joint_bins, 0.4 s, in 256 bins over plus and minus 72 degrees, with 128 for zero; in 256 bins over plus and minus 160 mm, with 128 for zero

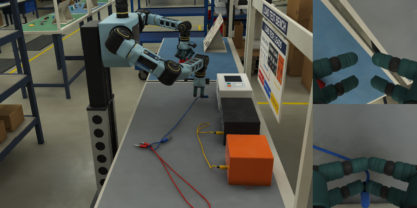R joints 56 5 -76 74 -123 91 157, 441 34 30, -6 0 -100, 4 100 0, 0, tips 19 -2 107, 19 9 107, -19 8 108, -19 -9 109. L joints 108 96 -118 121 -97 82 -103, 355 404 140, 0 0 -100, -63 -77 0, 16, tips 19 16 109, 19 -16 109, -19 -16 109, -19 16 109. Torso joints 812. Base. Camera 431 -1755 776, -12 91 -40, 99 11 -4

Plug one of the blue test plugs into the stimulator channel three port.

131 122 129 115 130 126 121 0 128 128 128 128 128 128 128 128 128 128 128 128 128 128 128 128 128 128 128 36 128 128 128 128 128 128 128 128 128 128 128 128 128 128 128 128
